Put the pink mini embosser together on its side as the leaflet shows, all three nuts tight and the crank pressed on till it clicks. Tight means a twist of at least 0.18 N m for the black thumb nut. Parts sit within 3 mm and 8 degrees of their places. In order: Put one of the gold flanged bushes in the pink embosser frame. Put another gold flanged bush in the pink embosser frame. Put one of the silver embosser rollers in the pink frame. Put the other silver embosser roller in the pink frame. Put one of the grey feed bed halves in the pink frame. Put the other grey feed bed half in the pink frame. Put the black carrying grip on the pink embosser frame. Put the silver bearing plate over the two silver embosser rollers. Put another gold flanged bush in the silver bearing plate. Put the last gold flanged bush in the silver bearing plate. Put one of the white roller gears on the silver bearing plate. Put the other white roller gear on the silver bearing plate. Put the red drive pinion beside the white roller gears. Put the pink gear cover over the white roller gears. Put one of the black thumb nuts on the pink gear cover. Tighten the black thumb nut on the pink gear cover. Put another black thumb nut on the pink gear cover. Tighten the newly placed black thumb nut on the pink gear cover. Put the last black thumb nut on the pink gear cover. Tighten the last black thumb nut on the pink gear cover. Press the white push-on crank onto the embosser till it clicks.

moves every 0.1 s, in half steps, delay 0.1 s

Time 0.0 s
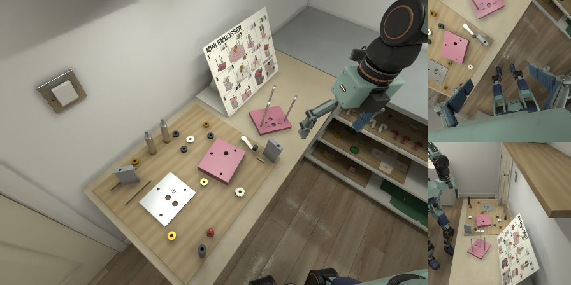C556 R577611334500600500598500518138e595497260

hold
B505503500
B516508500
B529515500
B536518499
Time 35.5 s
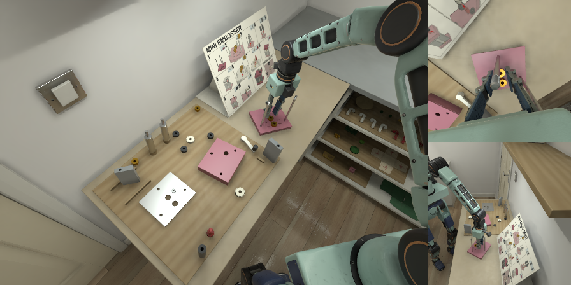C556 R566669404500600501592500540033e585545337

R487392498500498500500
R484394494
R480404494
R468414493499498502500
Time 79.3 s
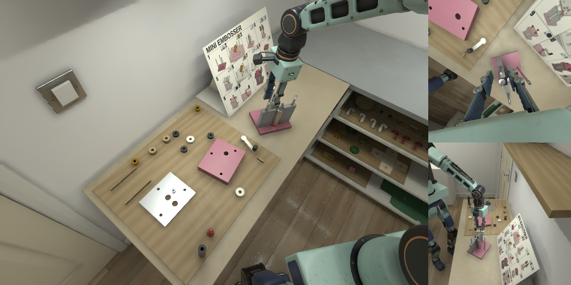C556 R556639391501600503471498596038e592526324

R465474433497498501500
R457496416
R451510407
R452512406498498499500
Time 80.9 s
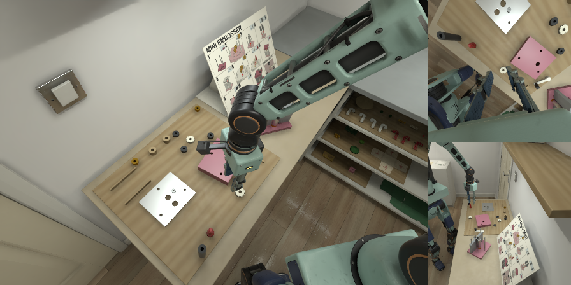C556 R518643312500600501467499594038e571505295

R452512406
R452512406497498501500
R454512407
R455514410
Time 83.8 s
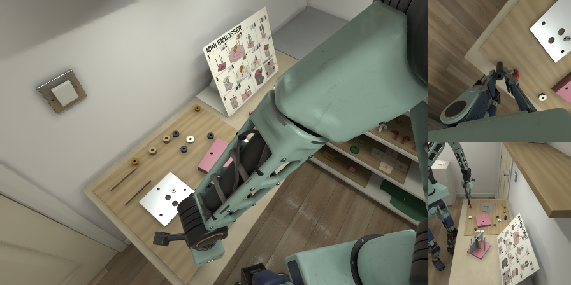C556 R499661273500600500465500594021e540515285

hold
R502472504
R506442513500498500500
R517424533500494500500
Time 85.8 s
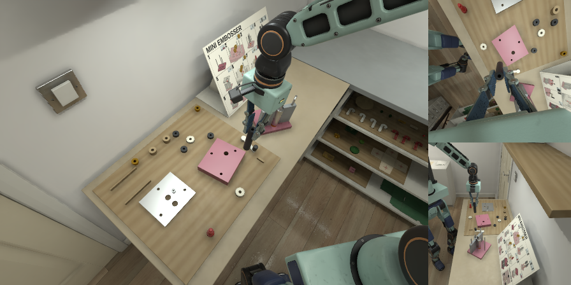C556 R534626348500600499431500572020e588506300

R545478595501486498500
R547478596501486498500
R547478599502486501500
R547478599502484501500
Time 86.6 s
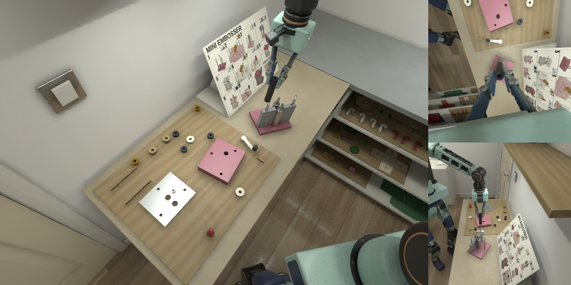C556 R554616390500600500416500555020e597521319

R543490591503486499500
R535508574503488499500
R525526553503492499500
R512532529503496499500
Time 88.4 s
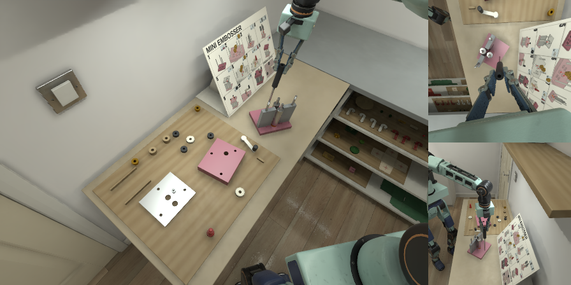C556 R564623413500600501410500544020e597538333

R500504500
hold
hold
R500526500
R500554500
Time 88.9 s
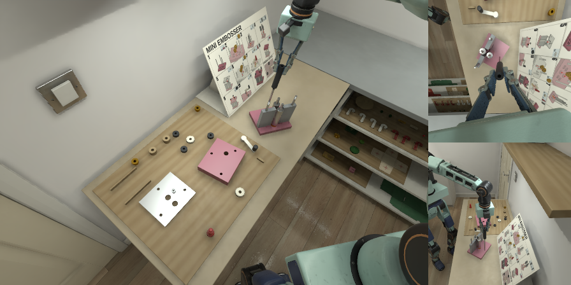C556 R564624413500600501410500544020e597539333

R500574500
R499586502
R500586500
R500584500
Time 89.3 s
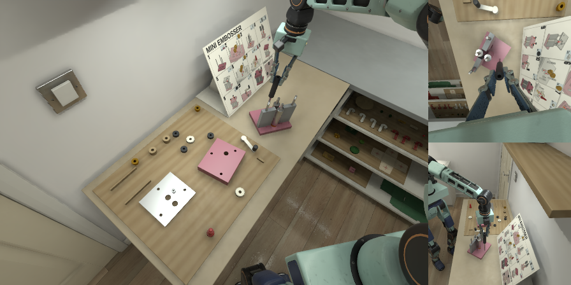C556 R564638413500600500410500544020e597544336

R500576500e506538516
R500566500
R501546498
R501526498
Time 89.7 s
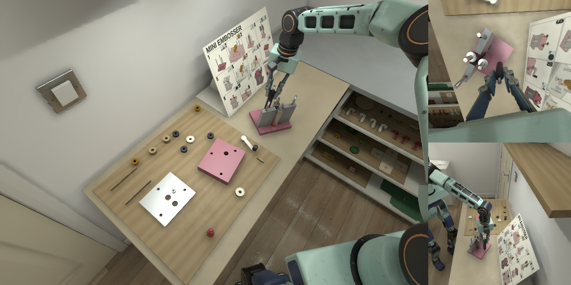C556 R564655413500600500410500544020e598552339

R501510498
hold
hold
R501506498500500500513
hold
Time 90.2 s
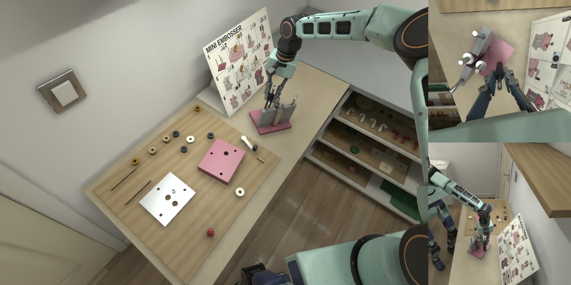C556 R564658413500600501410500544020e597554340

hold
hold
hold
hold
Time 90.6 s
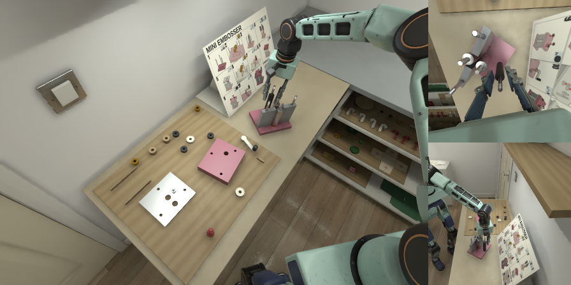C556 R564659413500600501410500544034e598554340

hold
hold
R500470500
R499438502
R497412498
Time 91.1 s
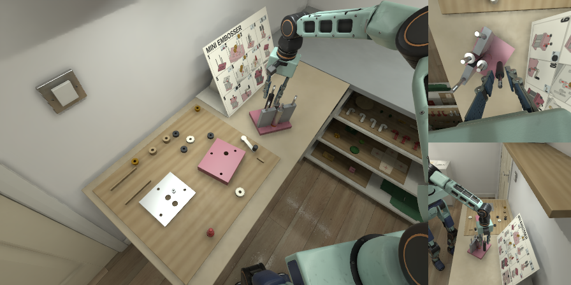C556 R564655413500600501410500544034e598553339

R493406493500500500540
R477418477498502499540
R457440457497502501540
R437468439500504500540
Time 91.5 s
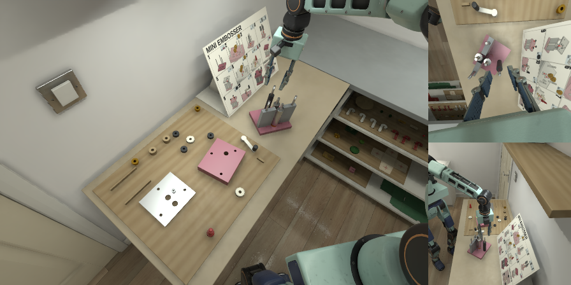C556 R561637409500600501411500545051e597542335

R426486427500506500540
R421500421497504501540
R424510423497504501540
R426522424498506499538
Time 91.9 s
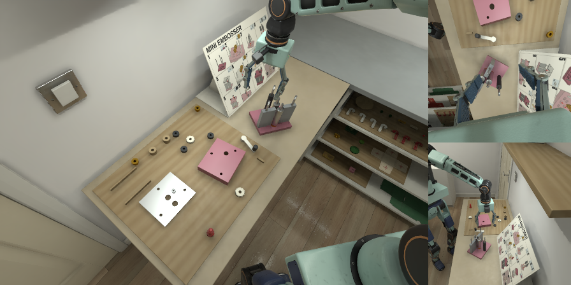C556 R545634393500600501412500548107e593531328

R426530424500506500500
R424536423499504502500
R427538425499504502500
R427540425497504501500e460502499
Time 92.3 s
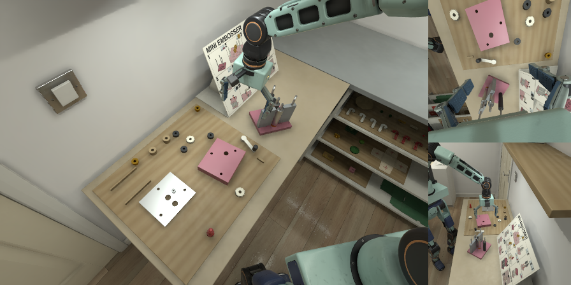C556 R529641376500600501414500551138e585527325

R426538427498504499500e457506500
R426538424500504500500
R426538424499504502500
R426536427499506502500
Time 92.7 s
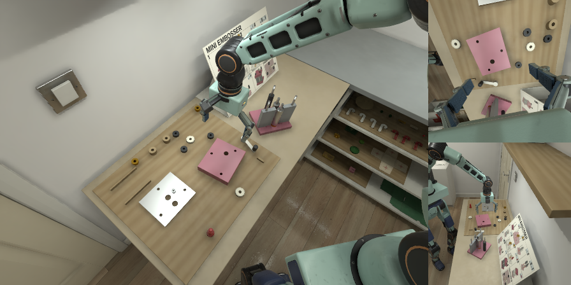C556 R513650360501600500416500554138e574527324

R428538428
R427538425500504500500
R427538425500504500500
R427538425500504500500
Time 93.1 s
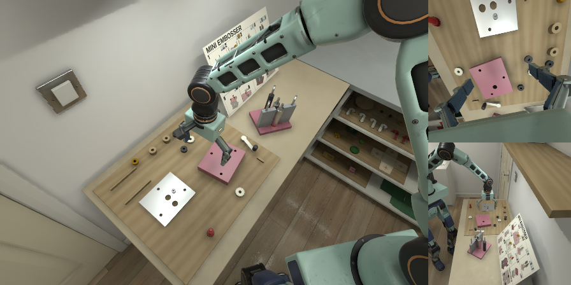C556 R497658343501600500418500558138e561530322

R426538427499506502500
R427538425
R428536428502504501500
R433534434502504501500
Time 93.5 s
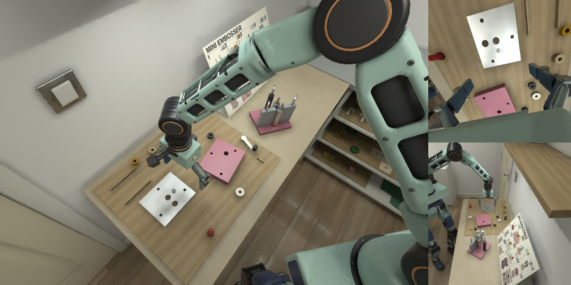C556 R481667327500600500420501560138e545536317

R444528443500504500500
R460520459
R475512476
R489506488
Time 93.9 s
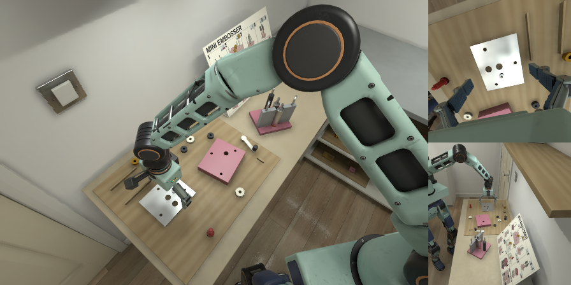C556 R470672316501600500422501562138e533541312

hold
hold
hold
hold
R499522502499502502500
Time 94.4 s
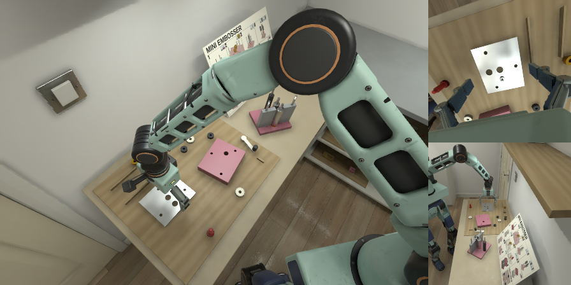C556 R470673315500600500422500562138e532542311

R497544501
R497544501
R498530499
R500516500
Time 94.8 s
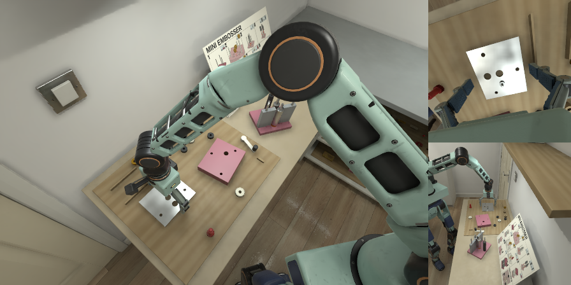C556 R469680315500600499422500563138e530547312

hold
hold
R500498500500500500460
R500498500500500500460
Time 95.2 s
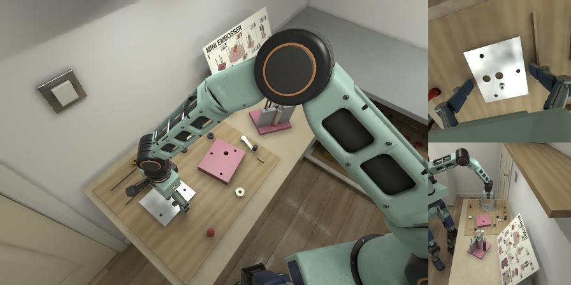C556 R469682315500600500422500563138e529548312

R500500500500500500460
R500500500500500500460
R502500501500500500460
R500500500500500500490
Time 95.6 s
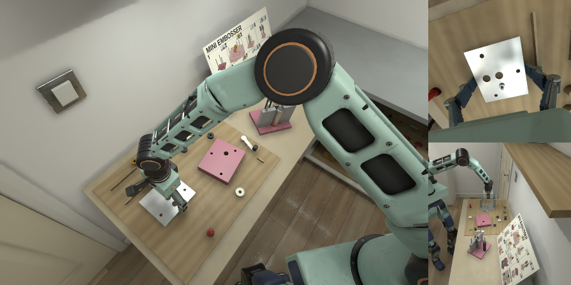C556 R469682315500600500422500563122e529548312

R500500500500500500490
R500500500500500500490
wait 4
R504476505
R512450511500502500500
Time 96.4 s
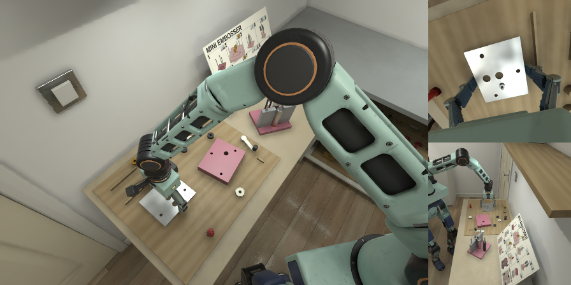C556 R469681315500600499422500563122e529548312

R528436526500506500500
R548438544500508500500
R562448558500510500500
R570456564498514499500
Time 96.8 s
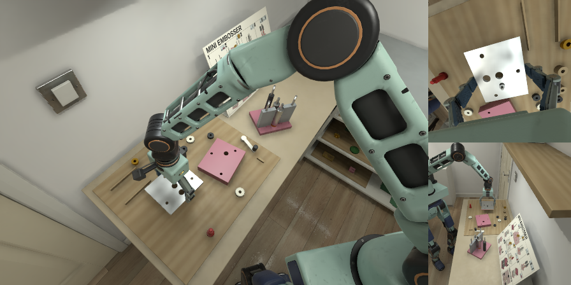C556 R477669322499600500425499566122e537538313

R571460567498514499500
R571460569501514498500
R572460565501514498500
R572460565501512498500
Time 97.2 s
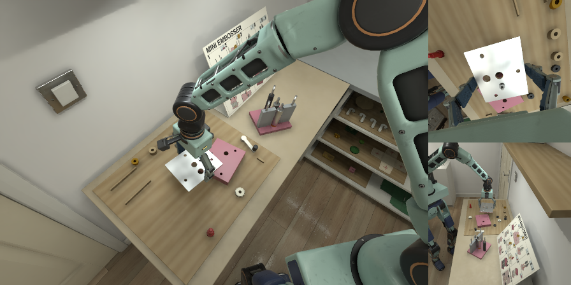C556 R493660337500600500433500574122e551531317

R572460565500512500500
R573460568500514500500
R573460568498514499500
R571460567501514498500
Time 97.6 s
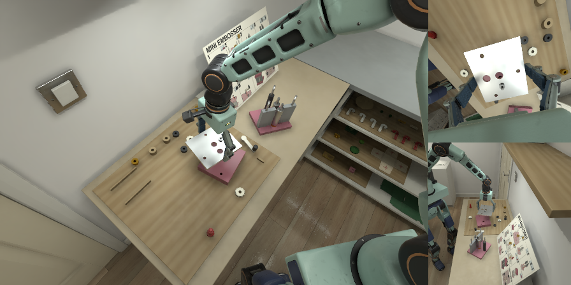C556 R508652352499600500441500580122e565525319

R572462565501514498500
R573460568501514498500
R573460568500514500500
R571462567500514500500
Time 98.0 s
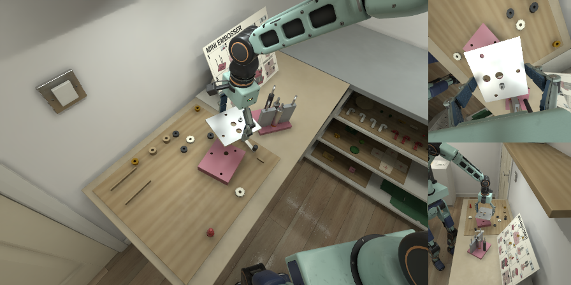C556 R524643367500600500449500586122e576522319

R574464566501514498500
R574468569501514498500
R576474570500514500500
R576480570500514500500
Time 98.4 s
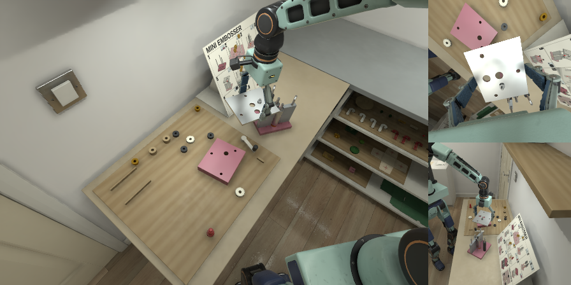C556 R540636382500600500459500591122e584522321

R574484566501514498500
R569488563503512499500
R556508549503510499500
R537526534500508500500
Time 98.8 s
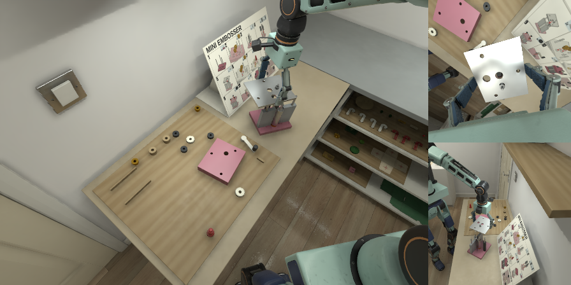C556 R555634396500600500468500595122e591527325

R518530519
R506522506e508514510
R502512501503500499500
R501504498
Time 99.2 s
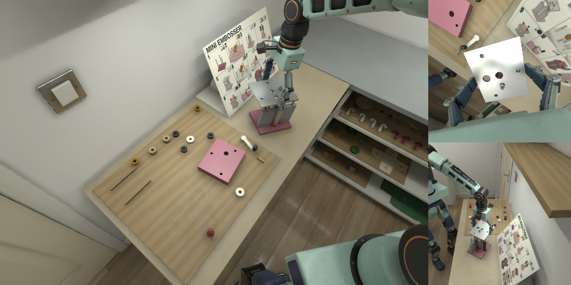C556 R559640400500600500470500595122e593532329

hold
hold
hold
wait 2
R522500507
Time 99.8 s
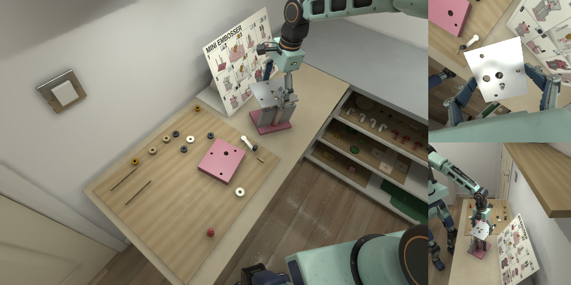C556 R559640400500600500470500595122e593532329

R542502513
R543506512
R529508507
R512508503
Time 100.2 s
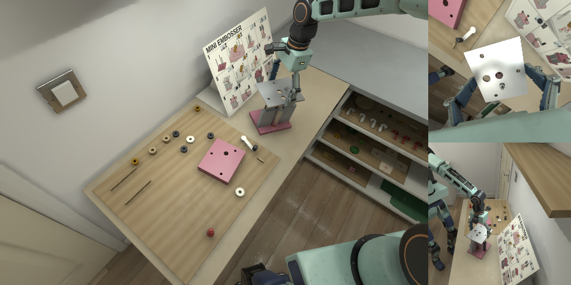C556 R566642402499600500470500596122e596533329

R504506501
R501506498
R498504499
hold
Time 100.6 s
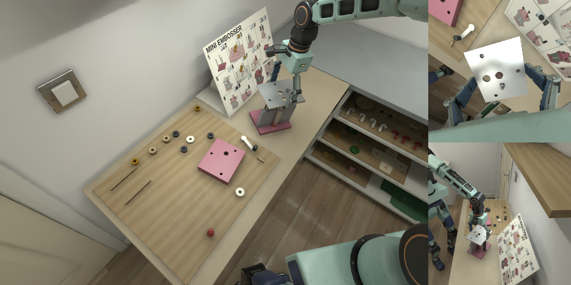C556 R567643402500600500470500595122e597534330

R500498500
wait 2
R500520500
R501540498
R501546498
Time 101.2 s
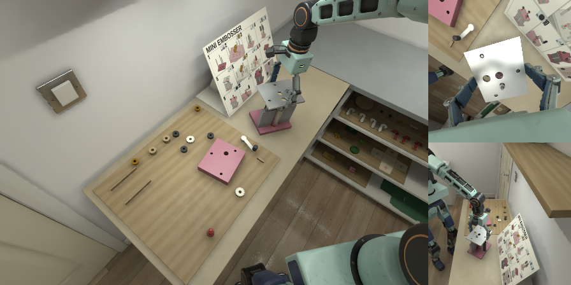C556 R567645402500600500470500596122e597535330

R500540500
R500524500
R502508501
R502504501
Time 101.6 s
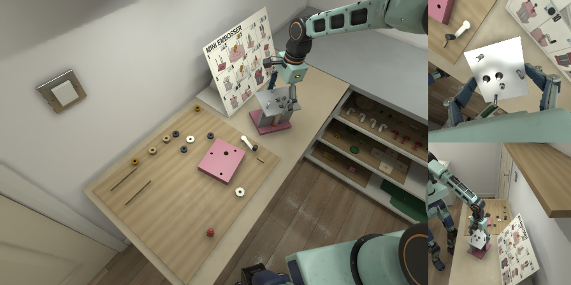C556 R567654402500600500470500595122e596539333

R500504500
hold
hold
hold
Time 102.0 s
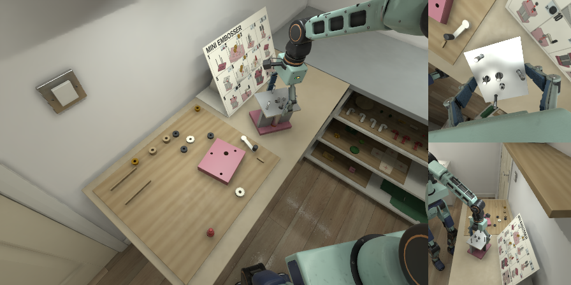C556 R567655402500600500470500595122e596540333

R500500500500500500512
hold
hold
hold
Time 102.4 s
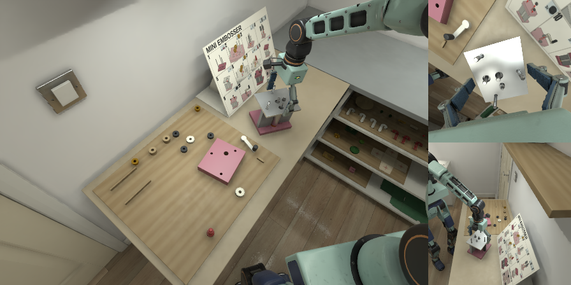C556 R567655403499600500470500596134e597540333

hold
hold
R500474500
R500446500
R500422500
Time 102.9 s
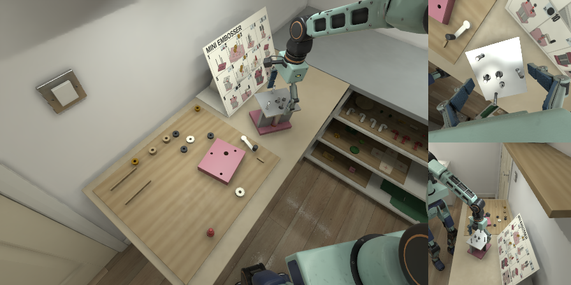C556 R567651403500600500470500595134e597539333

R498414496500502500460
R485426483500506500460
R466450465502512501460
R445476449503522502460
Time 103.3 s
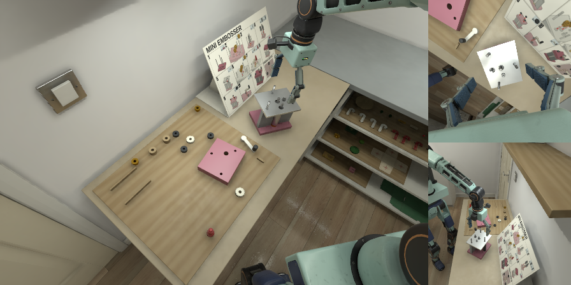C556 R565635400499600501473499596121e596529327

R428496438503530502460
R420512437503534502460
R416522442504536505460
R414532449504538508468
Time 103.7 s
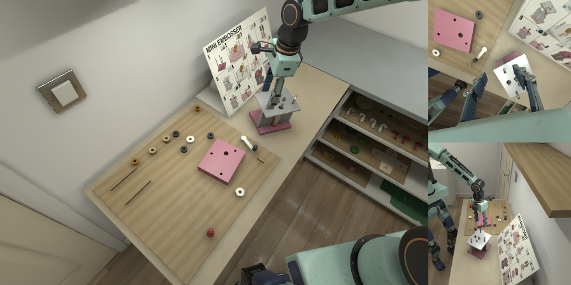C556 R550635387498600505496495600064e589520319

R413540461504538508500
R410548473504540508500
R410550490504544508500
R411552508504544508500
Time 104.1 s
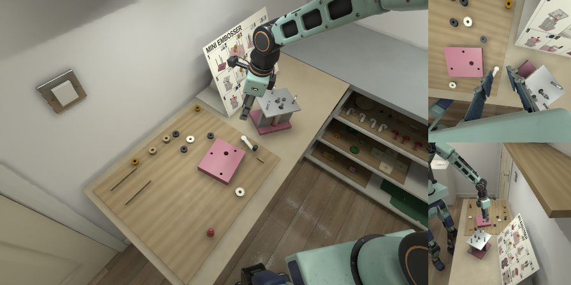C556 R530644379494599510527492596040e578520317

R412552523505544511500
R418550539505542511500
R427546552505540511500
R432546563505538511500
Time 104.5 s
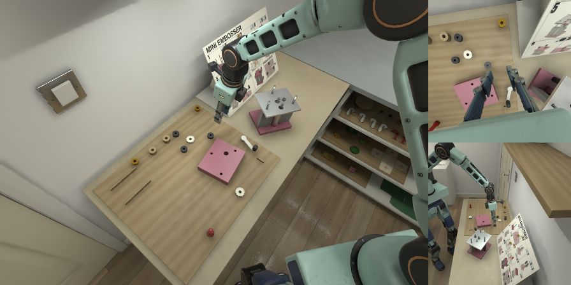C556 R512655385491599515557493582040e562529322

R437544573505536511500
R444540580502534511500
R451536585502532511500
R459532579503526509500
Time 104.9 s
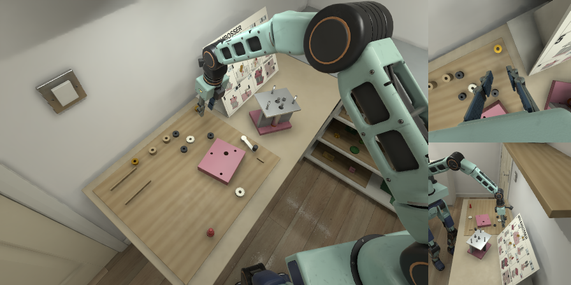C556 R498664401489598518577497564040e551547328

R466526569504520508500
R481516550504514505500
R489508534504510505500
R496504517
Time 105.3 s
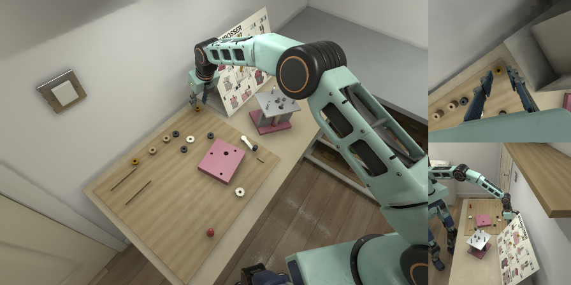C556 R491669413487597521585500552040e546565332

R499502504
hold
hold
hold
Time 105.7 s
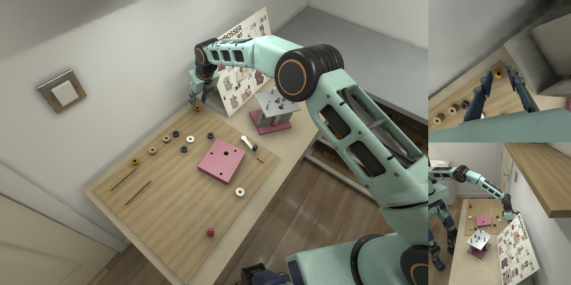C556 R491670414486597522586500551040e546567333

R496514499
R489528498
R491530499
R497522501
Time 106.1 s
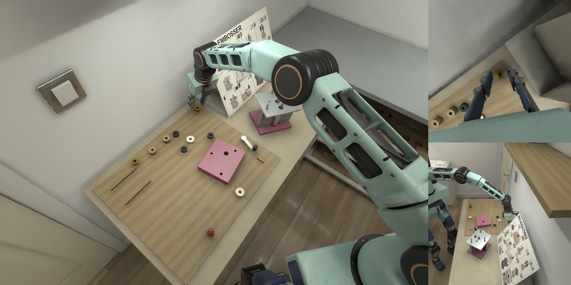C556 R489674414486597522586500551040e545570333

hold
R500504500
hold
R500500500500500500460
hold
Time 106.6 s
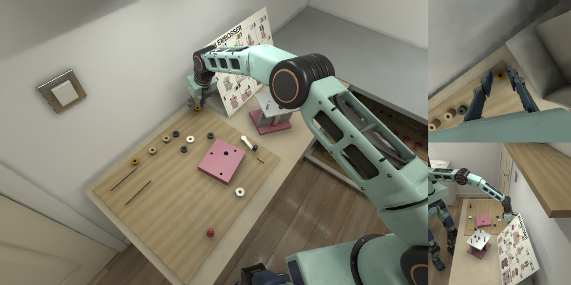C556 R489676414486597522586500551040e544572333

hold
hold
hold
hold
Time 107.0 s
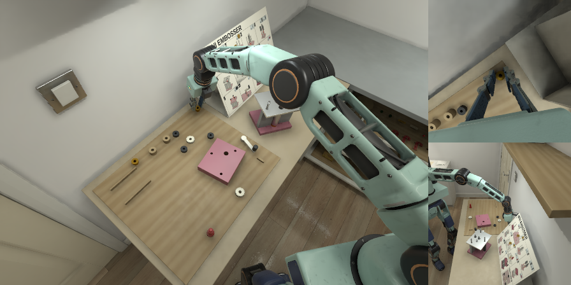C556 R489676414486597522586500551024e544572333

hold
hold
R503474495500498500500
R511448488500496500500
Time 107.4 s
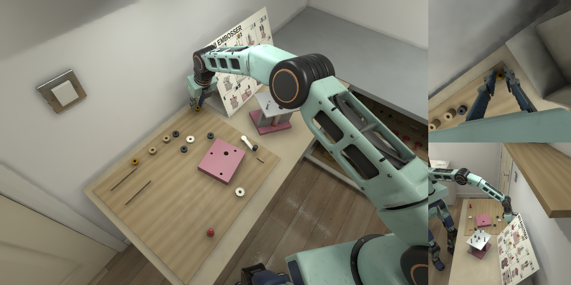C556 R489676414486597522586500551024e544572333

R528434468498492499500
R546438449498488499500
R560440439498482499500
R570446438497480498500
